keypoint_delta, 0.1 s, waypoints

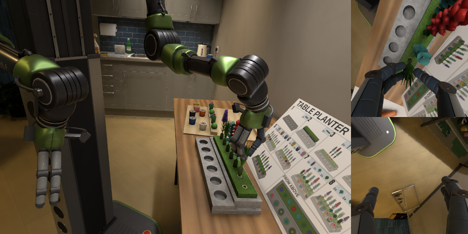R -281 334 344, -9 93 -35, 62 -22 -76, 126, tips 0 -75 146, 12 74 147, -12 74 147. L 227 309 480, -5 100 -2, 91 5 42, 15, tips 0 17 144, 12 -16 146, -12 -15 146. Base. Camera 453, 3 40 92, 100 -6 0

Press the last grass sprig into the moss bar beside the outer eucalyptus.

R500500500501500500500500500i500500500m500500500 L500510499487499495513501507t500481492i500518492m500519491 B500500500
